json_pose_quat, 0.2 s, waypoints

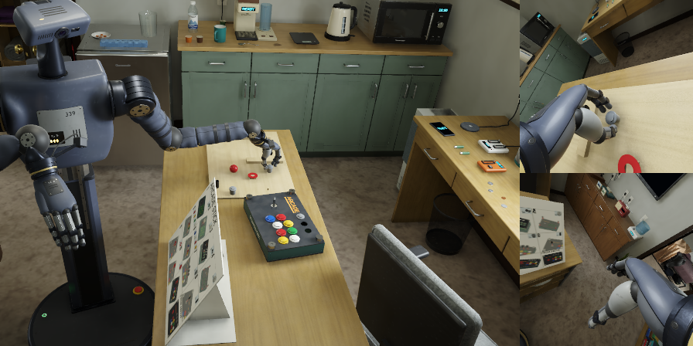R 500 -34 352, 0 0 -100, 97 26 0, 96, tips 15 -12 123, 21 106 124, 4 106 125, -13 107 122, -28 104 102. L -34 772 43, 0 0 -100, 28 -96 0, 33, tips 16 -22 124, 24 -69 125, 6 -70 125, -10 -40 66, -22 -39 60. Base. Camera 1470 -32 1130, -74 38 -55, 41 91 7
{"right": {"position": [0.500, -0.034, 0.352], "rotation": [0.001, 0.608, 0.794, 0.001], "gripper": 0.096, "thumb": [0.015, -0.012, 0.123], "index": [0.021, 0.106, 0.124], "middle": [0.004, 0.106, 0.125], "ring": [-0.013, 0.107, 0.122], "little": [-0.028, 0.104, 0.102]}, "left": {"position": [-0.034, 0.772, 0.043], "rotation": [0.000, -0.990, -0.144, 0.001], "gripper": 0.033, "thumb": [0.016, -0.022, 0.124], "index": [0.024, -0.069, 0.125], "middle": [0.006, -0.070, 0.125], "ring": [-0.010, -0.040, 0.066], "little": [-0.022, -0.039, 0.060]}, "base": [0.000, 0.000, 0.000]}

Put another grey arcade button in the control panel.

{"left": {"position": [-0.033, 0.772, 0.038], "rotation": [0.001, -0.990, -0.144, 0.000], "gripper": 0.025, "thumb": [0.015, -0.025, 0.124], "index": [0.024, -0.064, 0.125], "middle": [0.006, -0.065, 0.125], "little": [-0.022, -0.040, 0.059]}}
